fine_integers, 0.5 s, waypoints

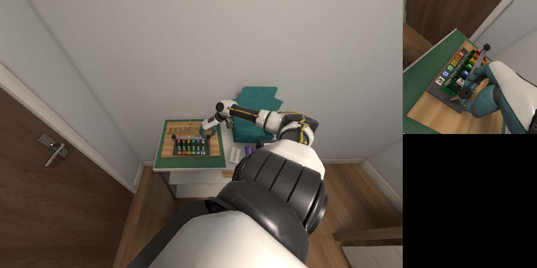R 366 -475 125, 0 0 -100, 68 74 0, 25, tips 14 27 124, 24 68 125, 6 67 125, -10 40 66, -21 39 60. Base. Head -47 49. Camera 42 -64 753, 44 -48 -76, -74 -68 0
36600,-47523,12520,11421,29264,-23,2528,1417,2716,12381,2356,6753,12524,638,6735,12519,-979,4002,6573,-2147,3870,5970,0,0,0,-8274,8616

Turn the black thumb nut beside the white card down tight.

36645,-47492,12526,-1447,31398,-20,2536,1484,2743,12442,2354,6759,12523,639,6719,12512,-981,4002,6574,-2124,3873,5984,-100,53,-3,-8267,8614
